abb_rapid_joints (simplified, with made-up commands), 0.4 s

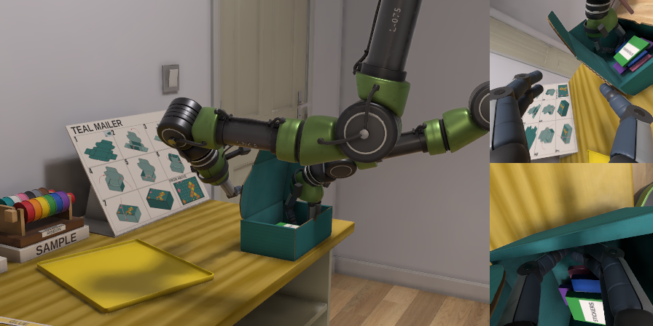R joints -40 12 62 -48 -32 -125, 539 73 18, 27 -1 -96, -93 -26 -25, 0, tips 0 -11 146, 12 7 145, -12 5 144. L joints 38 3 92 39 -108 -70, 499 295 205, 60 -76 -25, -43 -5 -90, 87, tips 0 53 146, 12 -51 147, -12 -51 147. Torso joints 801. Base. Camera -614 987 478, 82 -54 -20, -55 -84 1
T_ROB_R: MoveAbsJ [-39.7,12.4,61.5,-47.9,-32.1,-125.0], v10, fine, tool0;
T_ROB_R: g_MoveTo 0.2;
T_ROB_R: Set_thumb [0.0,-11.0,145.5];
T_ROB_R: Set_index [11.5,7.2,145.0];
T_ROB_R: Set_middle [-11.5,5.3,143.8];
T_ROB_L: MoveAbsJ [38.0,3.1,91.9,38.7,-107.7,-69.6], v10, fine, tool0;
T_ROB_L: g_MoveTo 86.7;
T_ROB_L: Set_thumb [0.0,52.9,145.7];
T_ROB_L: Set_index [11.5,-50.8,146.8];
T_ROB_L: Set_middle [-11.5,-51.1,146.9];
Set_torso [801.3];
Set_base [0.0,0.0,0.0];

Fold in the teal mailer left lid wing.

T_ROB_R: MoveAbsJ [-39.7,13.3,58.5,-50.1,-31.2,-122.4], v30, fine, tool0;
T_ROB_R: g_MoveTo 17.6;
T_ROB_R: Set_thumb [0.0,-11.6,145.6];
T_ROB_R: Set_index [11.5,20.1,151.1];
T_ROB_R: Set_middle [-11.5,27.3,153.0];
T_ROB_L: MoveAbsJ [35.2,0.0,96.8,39.2,-111.3,-54.1], v60, fine, tool0;
T_ROB_L: g_MoveTo 108.6;
T_ROB_L: Set_thumb [0.0,66.9,144.6];
T_ROB_L: Set_index [11.5,-59.1,146.8];
T_ROB_L: Set_middle [-11.5,-59.5,146.9];
Set_torso [800.2];
